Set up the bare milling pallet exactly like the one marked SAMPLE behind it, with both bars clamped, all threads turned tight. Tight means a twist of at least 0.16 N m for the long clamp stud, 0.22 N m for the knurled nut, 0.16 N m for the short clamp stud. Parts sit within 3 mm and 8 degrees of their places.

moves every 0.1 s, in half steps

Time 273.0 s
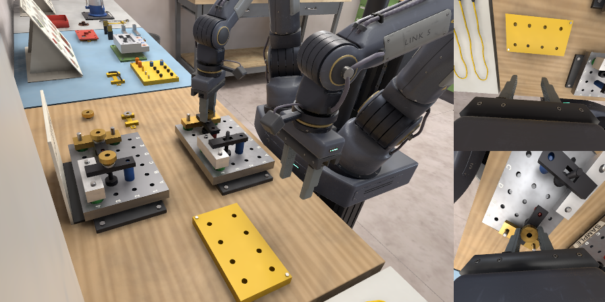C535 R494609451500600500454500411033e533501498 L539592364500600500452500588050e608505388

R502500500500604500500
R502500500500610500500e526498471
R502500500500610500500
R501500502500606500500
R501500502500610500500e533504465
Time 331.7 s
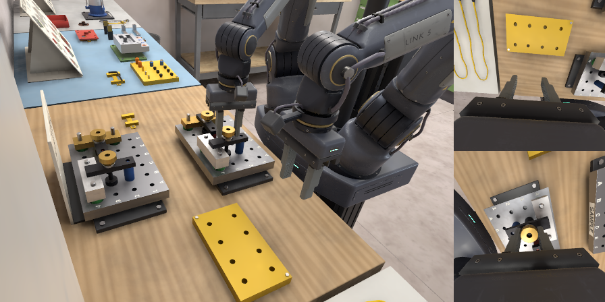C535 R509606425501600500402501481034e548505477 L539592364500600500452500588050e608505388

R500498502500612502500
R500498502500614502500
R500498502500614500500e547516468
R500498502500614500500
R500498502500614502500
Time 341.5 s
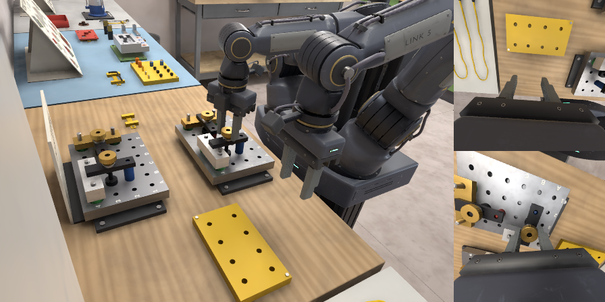C535 R508606425500600500579500439034e583538444 L539592364500600500452500588050e608505388

hold
hold
hold
hold
R501500504500476500500
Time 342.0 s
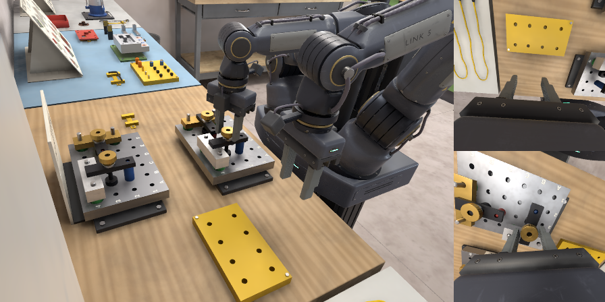C535 R508606424500600500579500439042e583538444 L539592364500600500452500588050e608505388

R501500504500432500500
R501500502500398500500e488460524
R501498502500388500500
R501498502498384500500e483458529
R501498502498386500500
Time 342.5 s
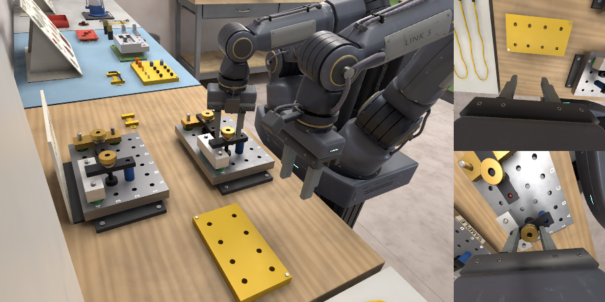C535 R508606425500600500598500518042e580529450 L539592364500600500452500588050e608505388

R501498502500388500500
R501498502500386500500e474458531
R499498504500384500500
R499500504500386500500
R501498502500388500500e465464533
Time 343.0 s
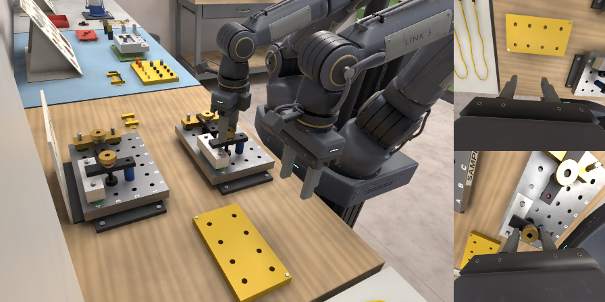C535 R508606425500600500536500593042e572518458 L539592364500600500452500588050e608505388

R501498502500386500500
R501498502500384500500
R501498502500386500500e461472534
R501498502500386500500
R501498502500388500500
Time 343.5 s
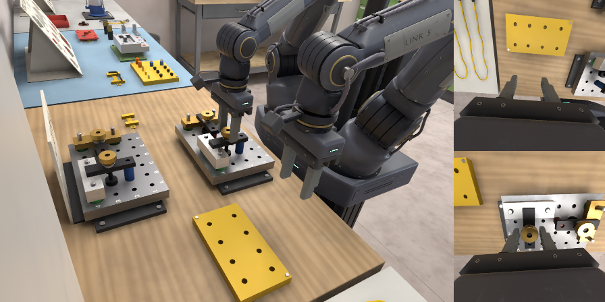C535 R509606425500600500438500579042e562510468 L539592364500600500452500588050e608505388

R499498504500386500500e456480530
R499498504500386500500
R501500502500388500500
R501498502500384500500e458488527
R501498502500388500500
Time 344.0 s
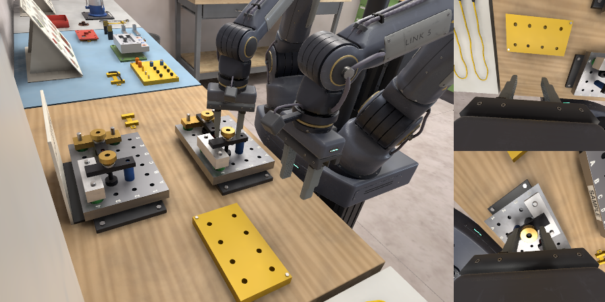C535 R508606425500600500401500487042e551505476 L539592364500600500452500588050e608505388

R501498502500386500500
R501500502500386500500e459496523
R499500504500386500500
R501498502500386500500e465498518
R501498502500386498500
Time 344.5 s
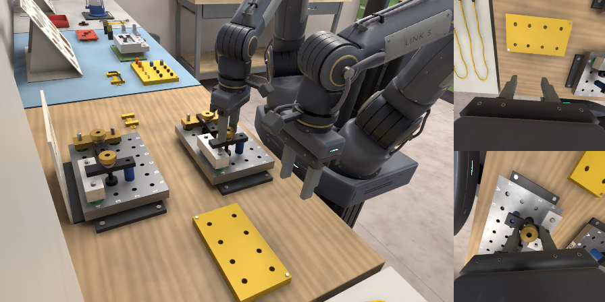C535 R508606425500600500460500408042e540504482 L539592364500600500452500588050e608505388

R501498502500386500500
R500498502498388500500e467502517
R501498502498412500500
R501500502500454500500
hold
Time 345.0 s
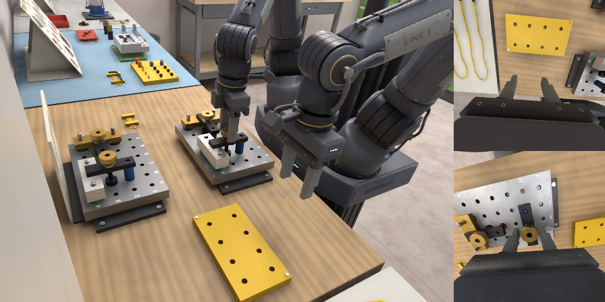C535 R508606425500600500539500408042e533504485 L539592364500600500452500588050e608505388

hold
R501498502500500500460
R501498502500500500460
R501498502500500500460
hold
R501500502500500500464
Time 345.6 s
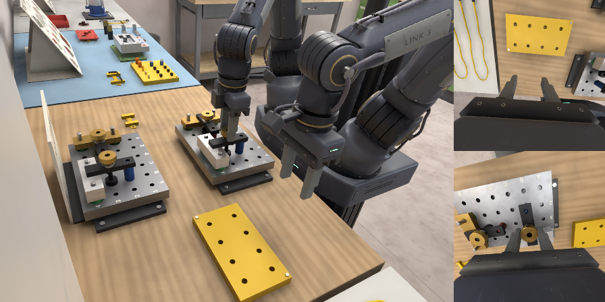C535 R508606425500600500539500408034e533504485 L539592364500600500452500588050e608505388

hold
R501500502500524500500
R501500502500568500500
R501500502500602500500
R501500502500614500500e538500480
